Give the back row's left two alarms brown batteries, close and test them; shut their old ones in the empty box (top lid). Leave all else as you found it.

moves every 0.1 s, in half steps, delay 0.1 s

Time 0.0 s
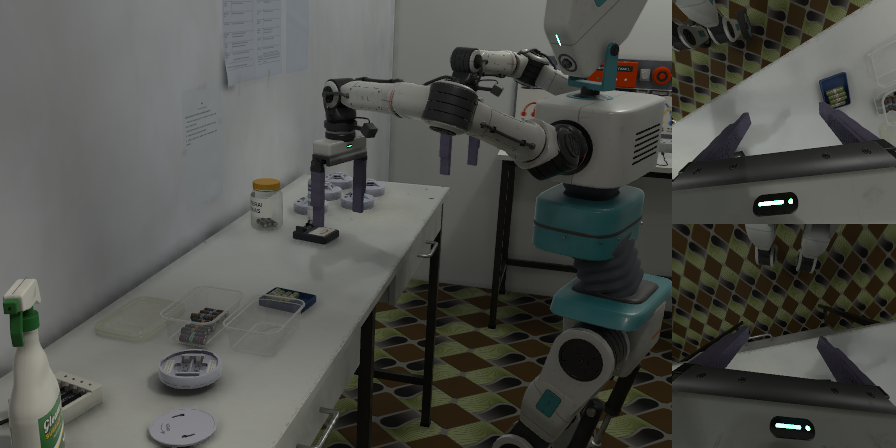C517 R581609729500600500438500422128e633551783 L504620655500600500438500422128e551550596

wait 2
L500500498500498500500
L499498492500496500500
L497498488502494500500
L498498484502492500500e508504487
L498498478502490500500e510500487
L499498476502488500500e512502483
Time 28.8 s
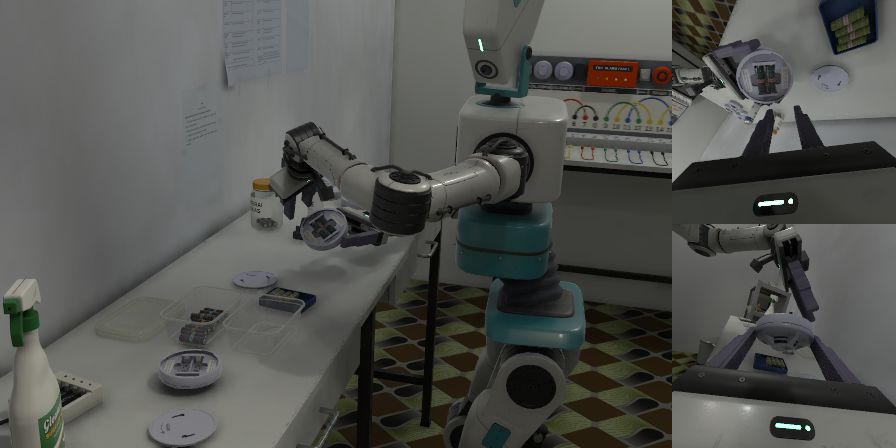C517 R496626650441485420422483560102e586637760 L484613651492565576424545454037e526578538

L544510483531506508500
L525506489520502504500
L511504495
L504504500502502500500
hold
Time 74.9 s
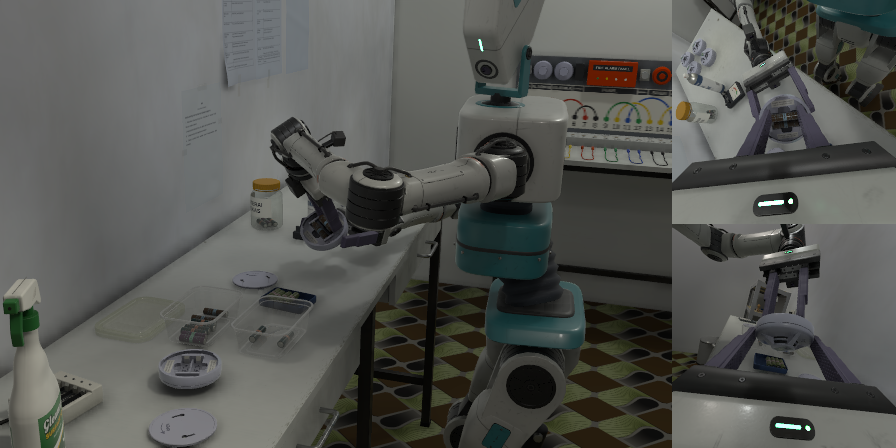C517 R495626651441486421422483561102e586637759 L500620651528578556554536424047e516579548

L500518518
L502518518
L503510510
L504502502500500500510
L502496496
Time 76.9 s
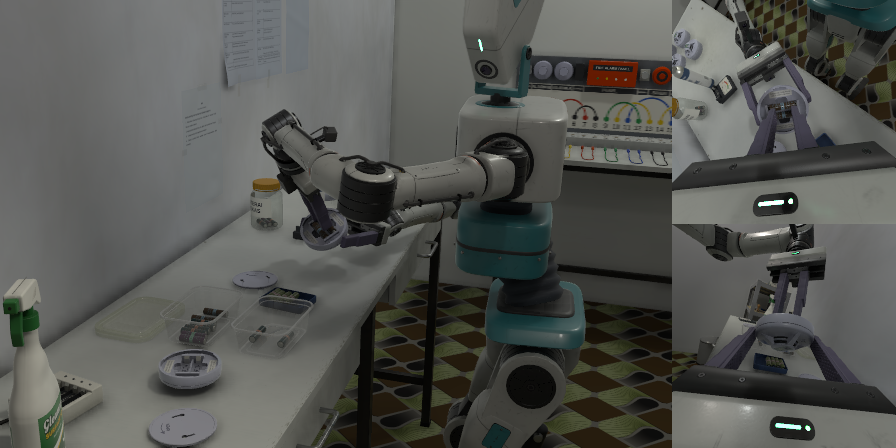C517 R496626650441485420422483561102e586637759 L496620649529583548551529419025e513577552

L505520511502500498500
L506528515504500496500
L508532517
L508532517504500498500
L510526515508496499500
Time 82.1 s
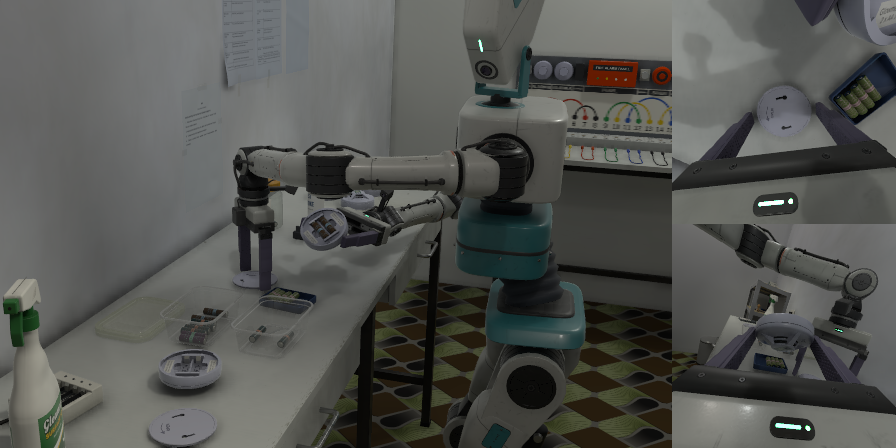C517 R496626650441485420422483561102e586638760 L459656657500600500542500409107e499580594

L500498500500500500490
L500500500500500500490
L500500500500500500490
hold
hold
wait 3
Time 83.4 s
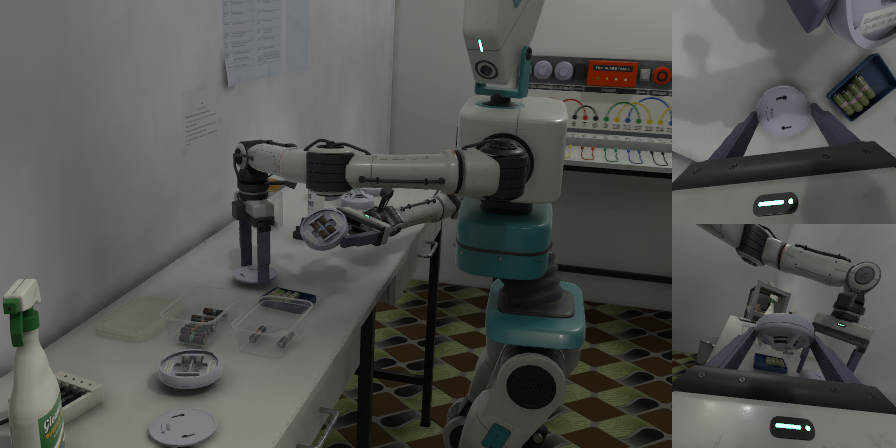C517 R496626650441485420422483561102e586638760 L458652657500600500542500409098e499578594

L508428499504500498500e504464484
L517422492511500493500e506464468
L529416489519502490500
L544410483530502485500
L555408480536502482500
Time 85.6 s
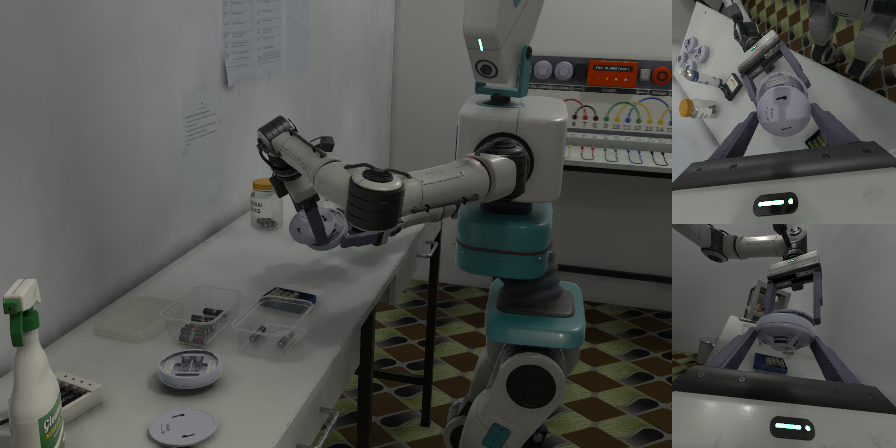C517 R496626650441485420422483561102e586637759 L491621646523581554542541420098e516579548

L521502512499504510500
L515504512501504510500
L509506509501504508500
L506506505501506506500
L508502503502508504500
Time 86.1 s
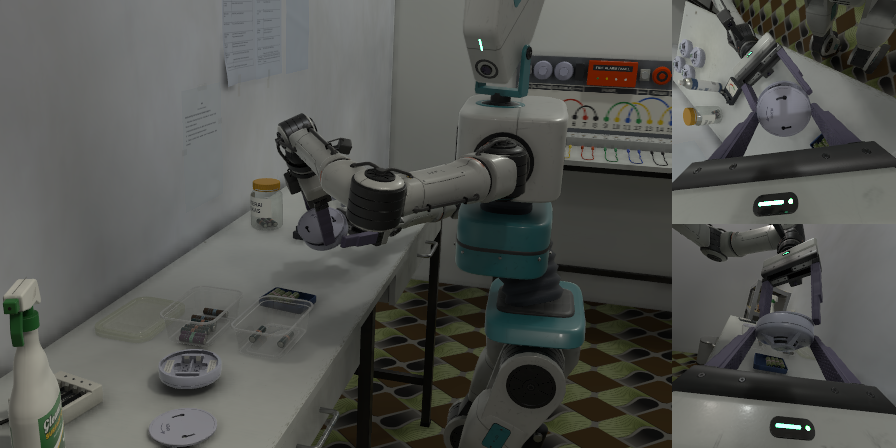C517 R496626650441485420422483561102e586637759 L495622649517583553535545418098e517579547

L508498503504508504500
L508500503504510500500
L506504503507514495500
L504510504507514495500
L503510506506516497500
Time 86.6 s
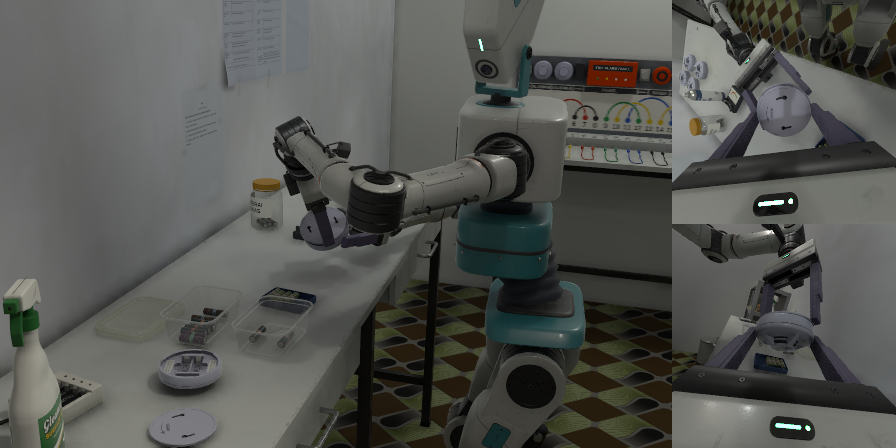C517 R496626651441486420422482560102e587637760 L496622650521581554527548417098e517580548

L505508507507524509500
L502506502512534521500e500502500
L502504502516552536500
L502502502521568547500
L502504502522574551500
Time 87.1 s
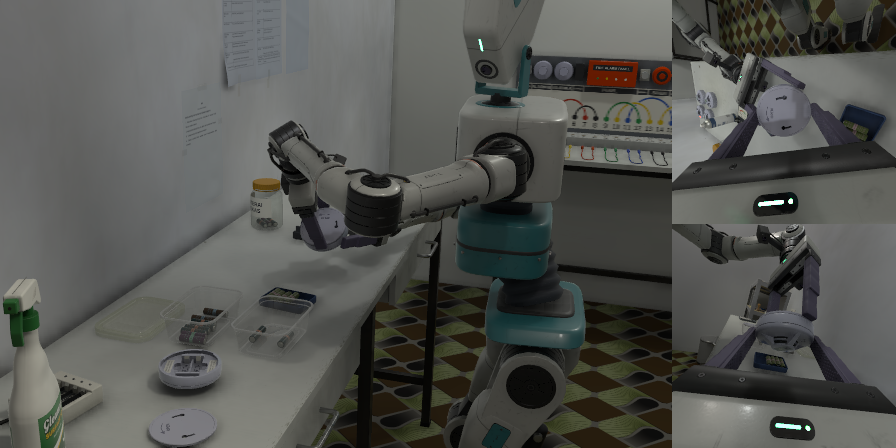C517 R496627651441486420422483561102e586637760 L496623650525580555488559420098e516581549

L502504500523572549500
L502504500516556538500
L502504502511538525500
L502504502508528519500
L502504502508526519500
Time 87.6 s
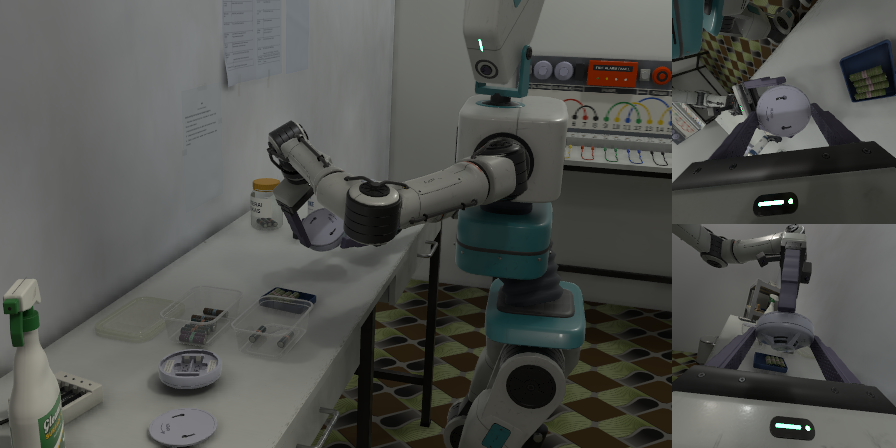C517 R495627651441486421423482561102e587637760 L496623651525580555434556450098e516585549

L504506500508532521500e500496498
R502500498498496498500 L500500500498496498500e500500500
R502498498 L502498498
hold
R500502500
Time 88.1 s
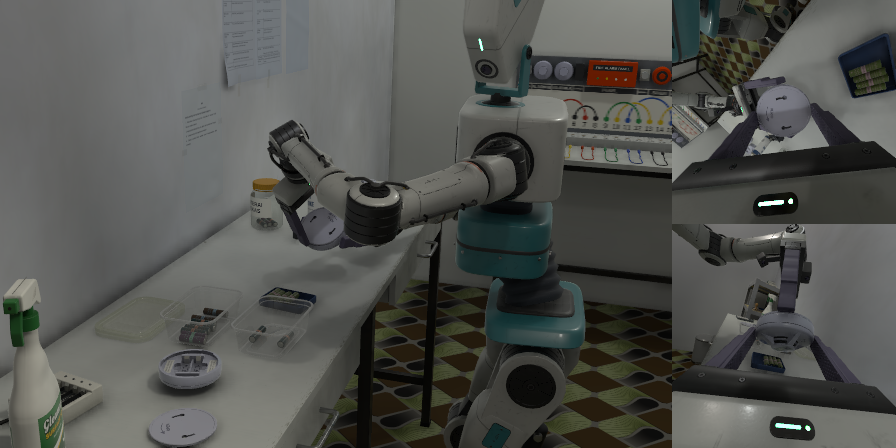C517 R495626651440485421424481562102e588638759 L496622651524580555432555451098e516585549

hold
L500500500500504500500
L500500500504510504500
L500500500503514508500
hold
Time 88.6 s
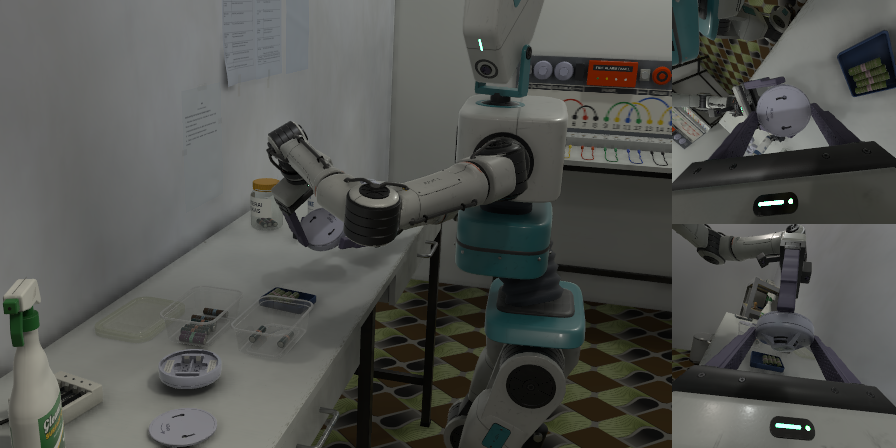C517 R495627651439485422425479563102e588639758 L496623651525579556431555453098e516585549

hold
hold
L502500498502508504518
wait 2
L500498498
L497486492502506504500
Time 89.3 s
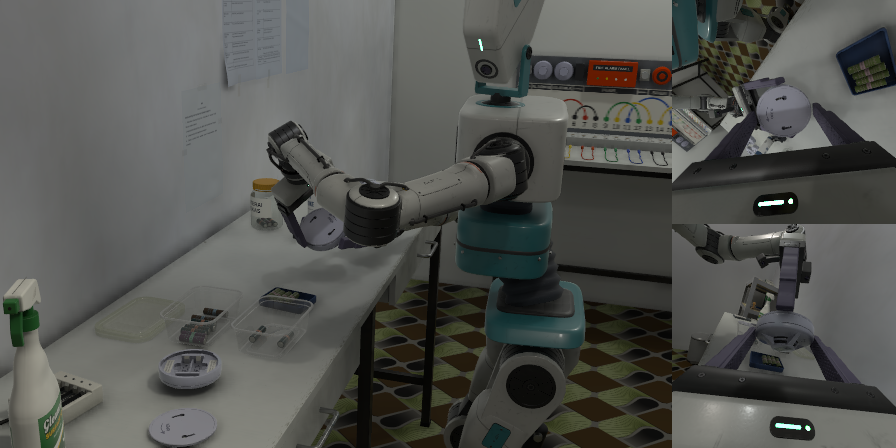C517 R495627651439485422425480563102e589640757 L496623650525580555429554455115e516585550

R500498502 L492470481504506504500
R504500515506502503500 L485454468508522515500
R509500531515504506500 L482446460513542528500
R513502562527508509500 L483444458516556536500
R518502589539510514500 L484450462518560538500
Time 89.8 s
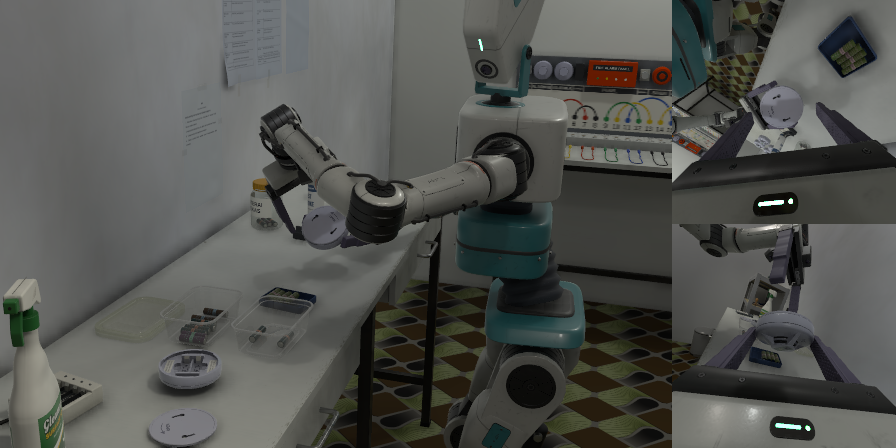C517 R496627656439490422426474562102e588636762 L493612643525579556413544476116e517583548

R524502609548510518500 L489464473515548530500
R525502620554510518500 L494478483510530519500
R526502624556508518500 L499490494505514511500e502494496
R525502620554504518500 L500498498e500492498
R519502595545502515500 L500500500
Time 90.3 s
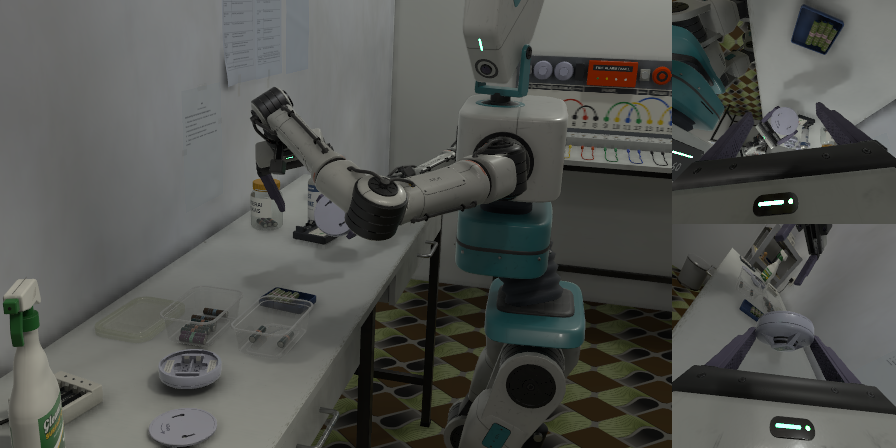C517 R503628687431515429438436546102e600607785 L491605638526579555404526509116e517582547

R514502570533502510500
R512502556527500507500
R512502556525500507500
R510502551523500507500
R509500543519500506500
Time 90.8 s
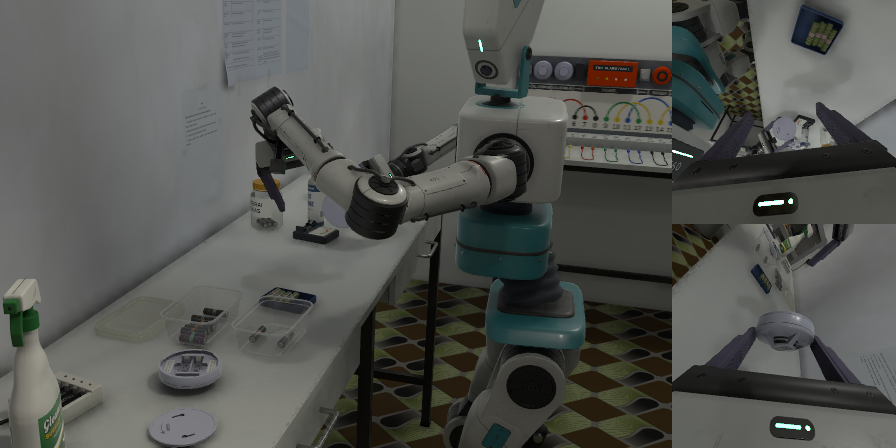C517 R507628706429529436445420524102e611586791 L490605638526579555404526509116e517581547

R508500539518500504500
R506500537518500504500
R506500537518500504500
R508500535518500504500
R508500537518500504500
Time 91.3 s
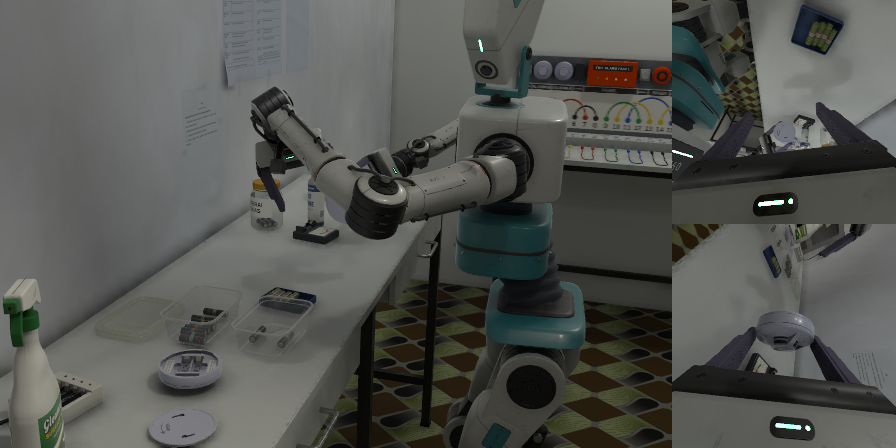C517 R509629716427536441449415510102e619579791 L490605638526579555404526509116e517581547

R511500560528498505500
R519500599545498509500e573522480
R526502624557496510500
R530504630559494509500
R524502629559492509500
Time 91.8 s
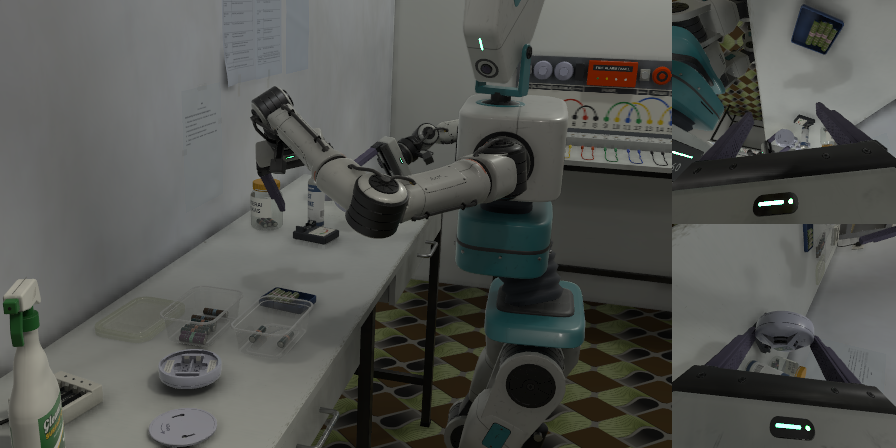C517 R514629739426550456456414476102e635584786 L491605638526579555404526509116e517581547

R518502627562490507500
R505506619562488505500
R483512611562488503500
R457522600560488501500
R434530589561488499500
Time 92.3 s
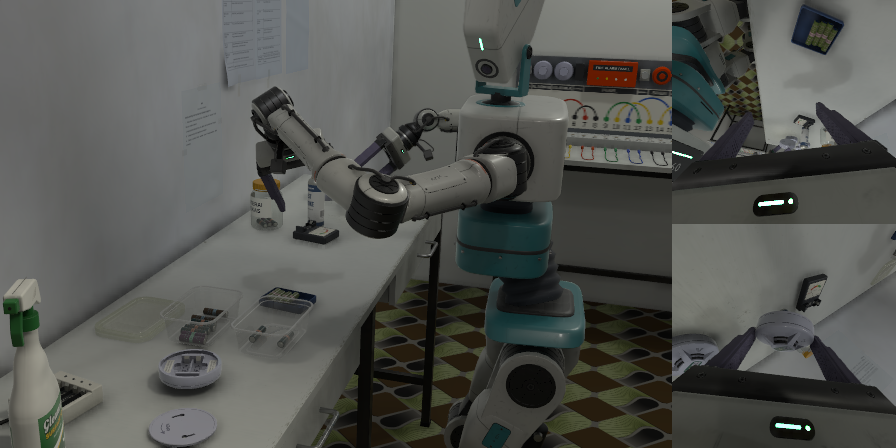C517 R514631772426565481465439429102e640585784 L491605638526579555404526509116e517581547

R416534581561486497500
R407536576561484495500
R406538570557486494500
R413542561551488494500e390476508
R437546543537490496500
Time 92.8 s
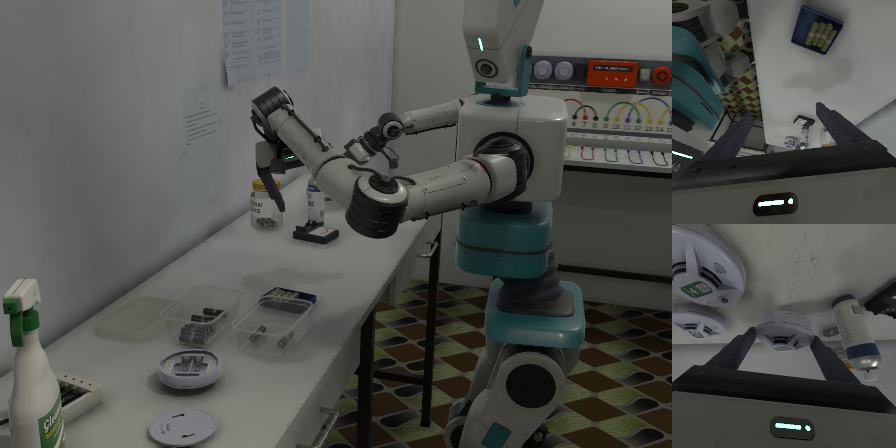C517 R491641793430571509474487404102e615577791 L490605638526579555404526508116e517581547

R467550520520494498500
R491550505
R498536498502498500518
R498520496500500500500
hold
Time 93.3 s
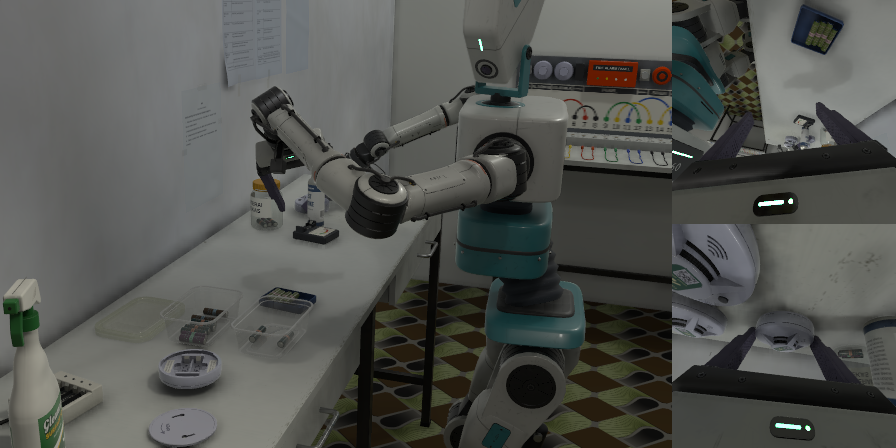C517 R485653798430570516478500403102e602577791 L490605638526579555404526509116e517581547

hold
hold
hold
R500490500
R500476500500500500460
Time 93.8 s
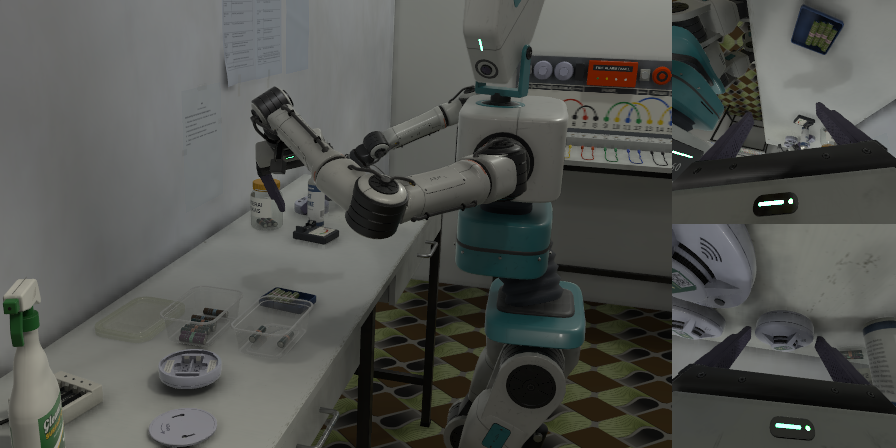C517 R485653798430570517477500403120e601577791 L490605638526579555404526509116e517581547

R498460500500500496460
R492456499497500490460
R480466496495500477500
R470480495492500463460
R465492492489500454460
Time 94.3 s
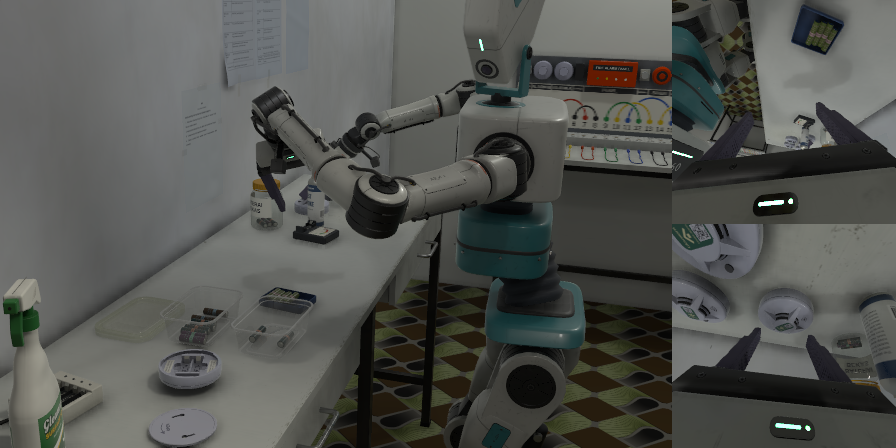C517 R482644797439578515477501403080e598573791 L491605638526579555404526509116e517581547

R465498490489500454460
R475500489492500467460e404482463
R487500492494500479460e439488471
R496500500497500490460
R498500502498500498473
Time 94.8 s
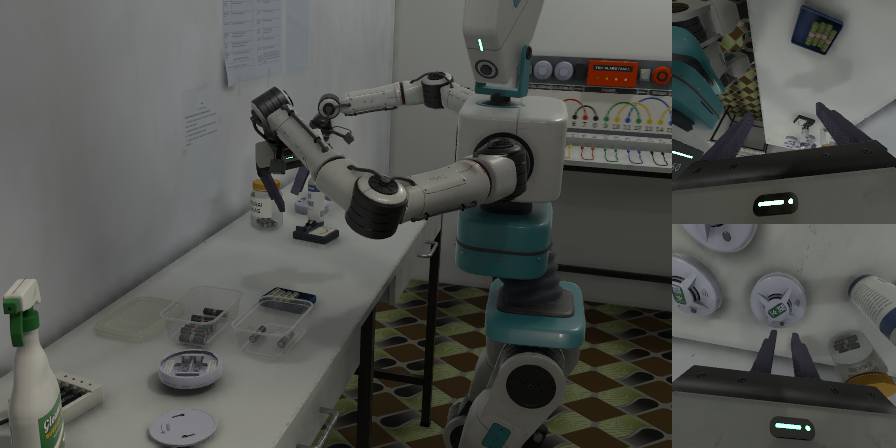C517 R475643795467594508478500403016e573567782 L491605638526579555404526509116e517581547

hold
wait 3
R500500500
hold
hold
R500512500
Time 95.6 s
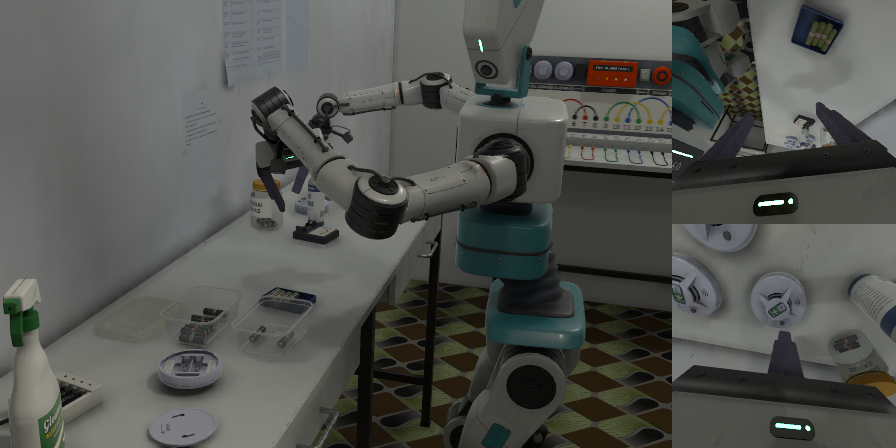C517 R475643795467594507478500403000e571567781 L490605638526579555404526509116e517581547

R500524500
R500532502
R498530502
R500524500
R500516500
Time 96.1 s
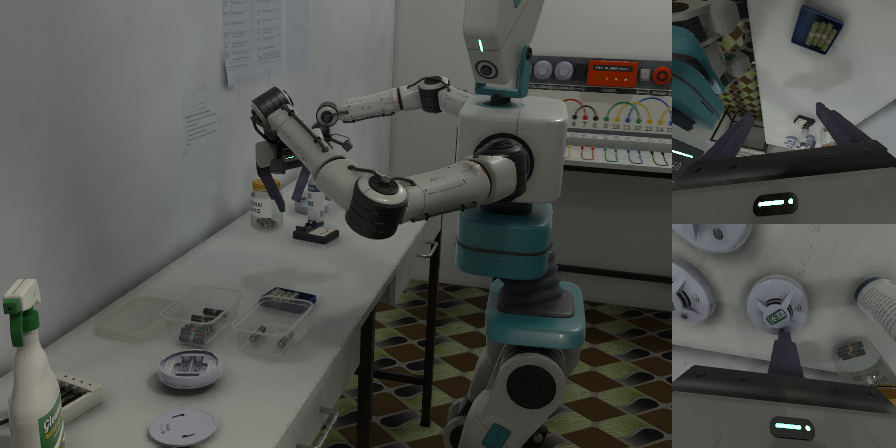C517 R475649795466594507478500403000e571570781 L491605638526579555404526509116e517581547

R502516500
R502516500500500498500
hold
hold
hold
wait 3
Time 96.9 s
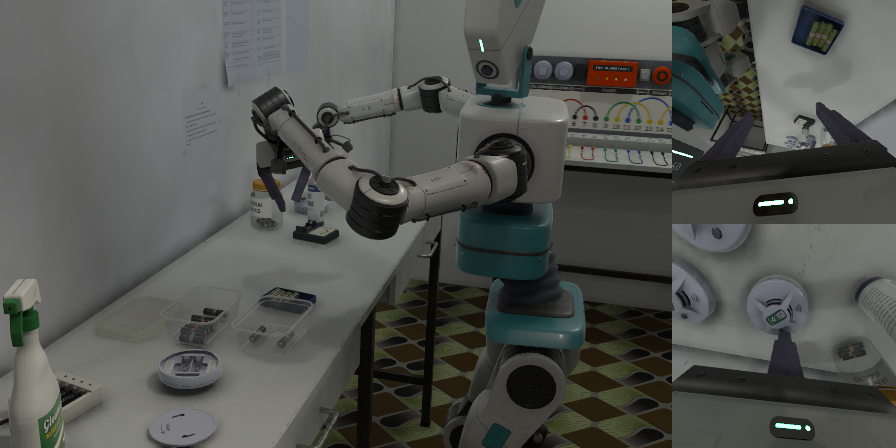C517 R475649795466594508478500403000e571570781 L491605637526579555404526509116e517581547

hold
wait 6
R502506500
R502492500
R506472505500502500500
R511456511502502504540
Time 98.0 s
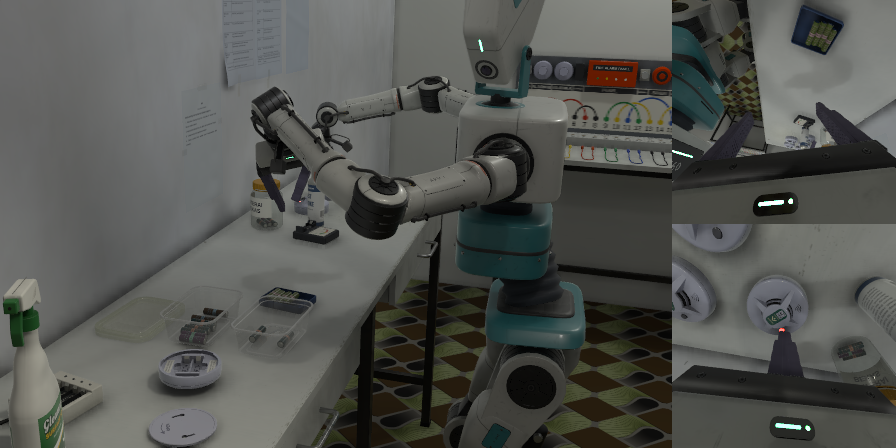C517 R475648795467594508477500403000e571569782 L490605638526579555404526509116e517581547

R528460533505506511540
R546478558508510517540
R562494575509512523540
R569502582509514527540
R571504584509514527540
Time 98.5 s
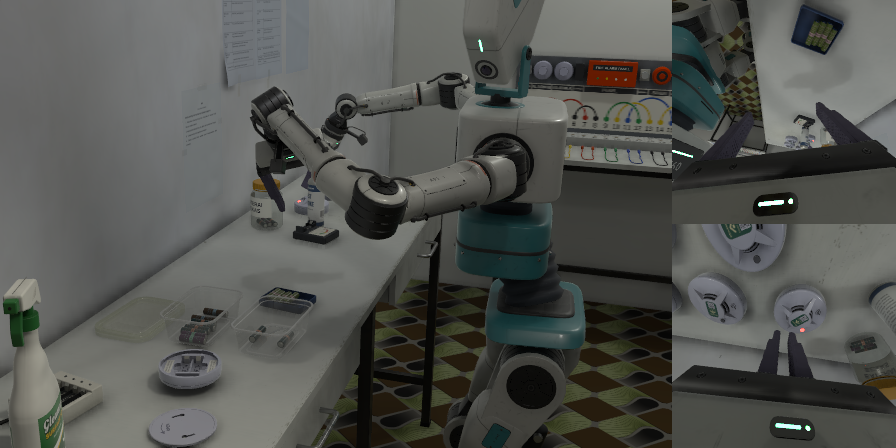C517 R484641807456589516471502404026e588569788 L490605638526579555404526509116e517581547

R569504584511514527540
R564502578509512525540
R555502565508510521538
R539500547504506515500
R523500527503504510500
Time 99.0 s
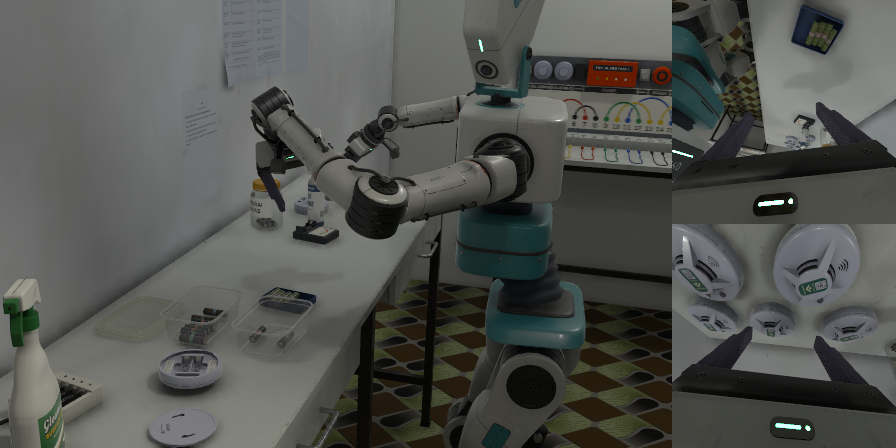C517 R502642828439574529459501409122e615577791 L491605638526579555404526509116e517581547

R509500513
hold
hold
R502502500
hold
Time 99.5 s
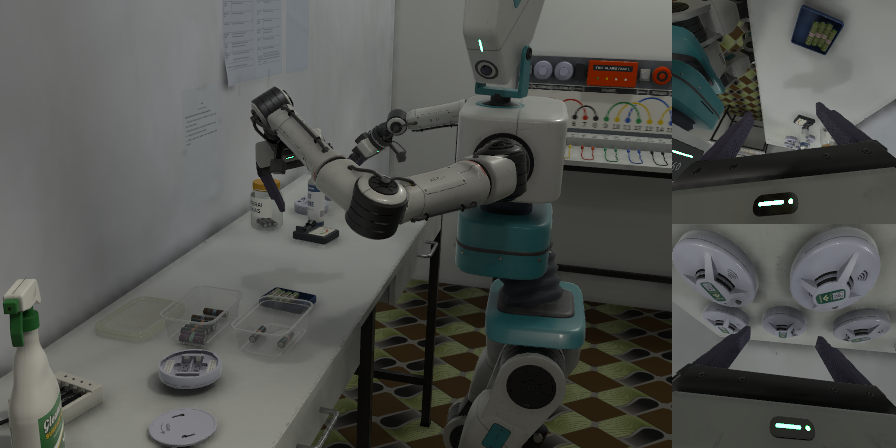C517 R505642832436571530457501409122e619578791 L490605638526579555404526509116e517581547

hold
hold
R491510505
R483520510
R474530513
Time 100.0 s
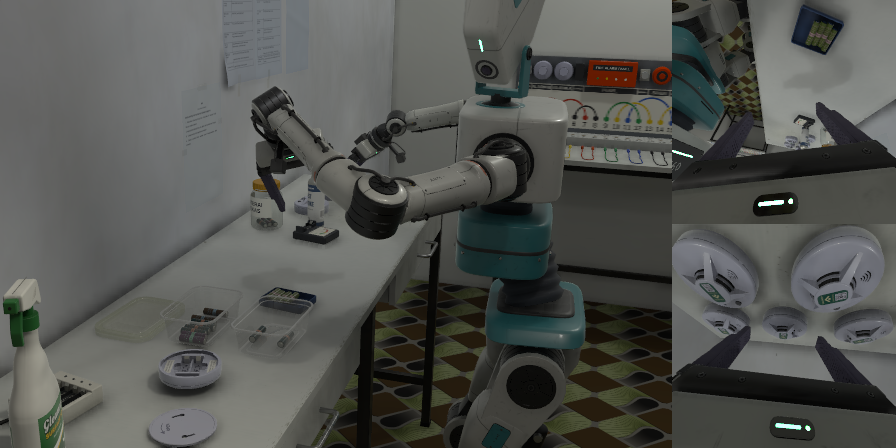C517 R503644833436571530457501409122e616578791 L491605638526579555404526509116e517581547

R470534517
R468536517
R470534515
R479526510
R487514507500500500460
